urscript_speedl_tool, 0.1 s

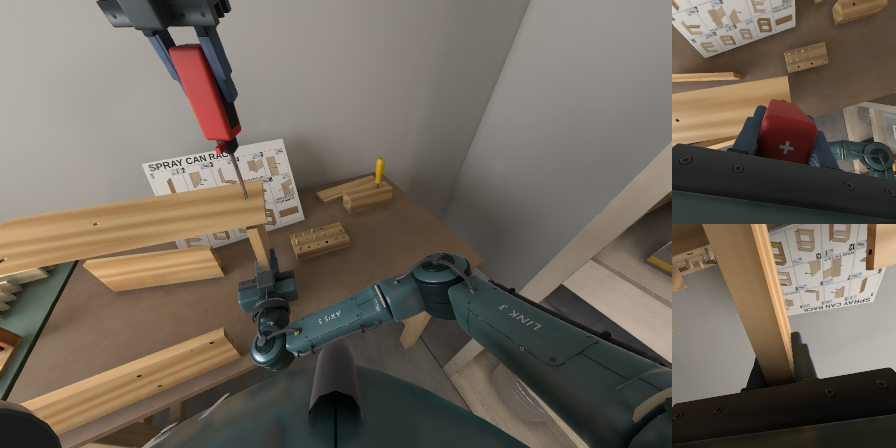R -165 409 342, -29 -1 96, -96 0 -29, 18. L -168 67 343, 3 96 29, 100 -1 -9, 42. Base. Head 0 42. Camera 569, 0 67 74, 100 0 0

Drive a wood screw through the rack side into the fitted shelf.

speedl(in_tool([0.000, 0.000, 0.000, 0.00, 0.00, 0.00]), a=5) # right
rq_move(255) # right
speedl(in_tool([0.000, 0.000, 0.000, 0.00, 0.00, 0.00]), a=5) # left
rq_move(181) # left
set_base([0.000, 0.000, 0.00])
set_head([0.00, 0.00])
